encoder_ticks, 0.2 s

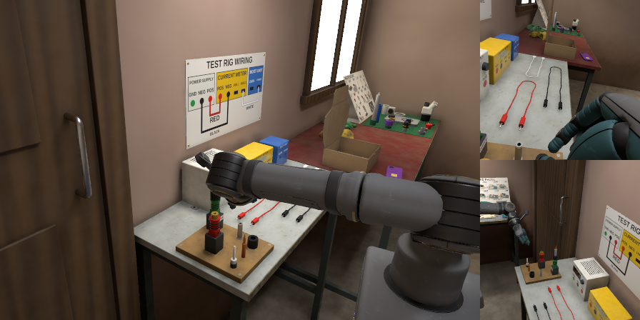R joints 91 -61 94 98 11 75 133, 461 64 179, 47 -30 -83, -49 -87 4, 1, tips 13 29 103, 14 48 104, 5 36 62. Torso joints 461. Base. Camera 206 676 559, 36 -85 -38, -91 -40 5
3089,1351,3112,3166,2173,2905,3567,1,13,29,103,14,48,104,5,36,62,461,0,0,2048

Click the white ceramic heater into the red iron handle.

3074,1372,3164,3222,2202,2828,3511,8,12,25,104,12,54,105,5,36,62,461,0,0,2048
